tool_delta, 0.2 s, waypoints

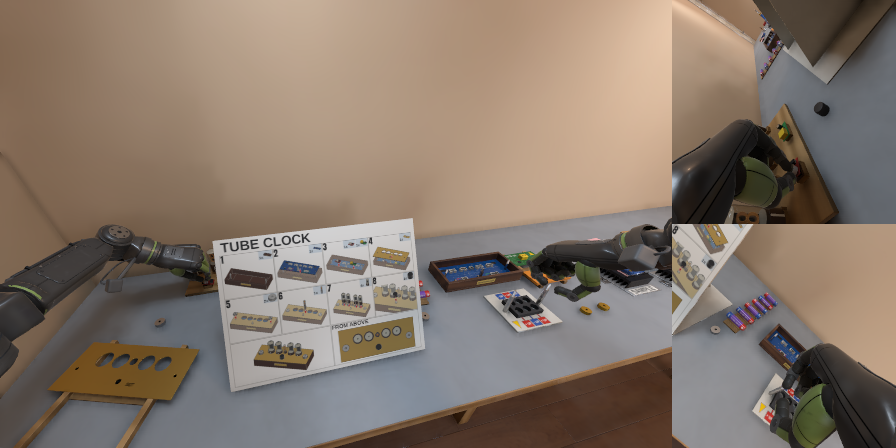R 424 361 344, 0 100 -1, -36 1 93, 4, tips 17 33 106, 18 61 108, 7 44 74, -10 40 66, -22 39 59. L -381 492 513, 10 94 32, -97 16 -16, 0, tips 16 -40 123, 16 -58 124, 7 -45 63, -10 -43 56, -22 -42 51. Base. Camera 1336, 0 52 86, 100 0 0

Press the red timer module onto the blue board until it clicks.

R500500500500500500501t500500500i500500500m500500499r500499499l500500500 L501502502508498500500t501493498i502510497m500500500r500500500l500500500 B500500500
